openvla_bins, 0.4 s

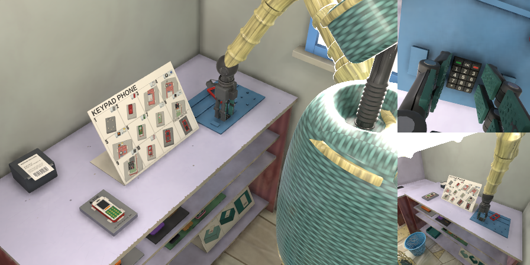R 107 -84 1985, -2 76 65, 63 -50 59, 43. Camera 1264, 1 -76 -65

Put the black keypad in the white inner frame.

128 128 128 128 128 128 67
